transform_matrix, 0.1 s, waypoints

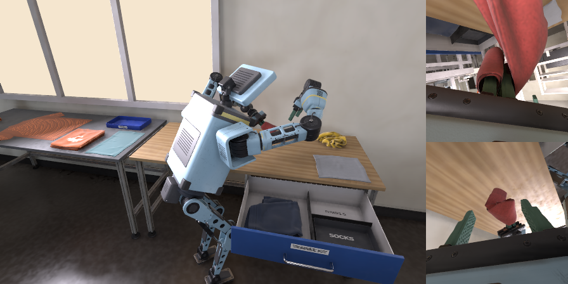R 535 -82 511, -15 36 -92, -93 -38 1, 80. L 455 58 395, 29 -81 -51, 90 6 42, 4. Base. Camera -472 -1144 1031, 36 82 -44, 91 -42 -3
right matrix: 0.345 -0.926 -0.152 0.535 -0.854 -0.377 0.358 -0.082 -0.389 0.007 -0.921 0.511; gripper: 0.080
left matrix: 0.314 0.904 0.290 0.455 0.586 0.056 -0.808 0.058 -0.747 0.424 -0.512 0.395; gripper: 0.004
base: 0.000 0.000 0.000

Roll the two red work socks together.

right matrix: 0.344 -0.926 -0.152 0.535 -0.854 -0.377 0.358 -0.083 -0.389 0.007 -0.921 0.511
left matrix: 0.336 0.893 0.300 0.455 0.602 0.042 -0.797 0.062 -0.724 0.448 -0.524 0.394; gripper: 0.000
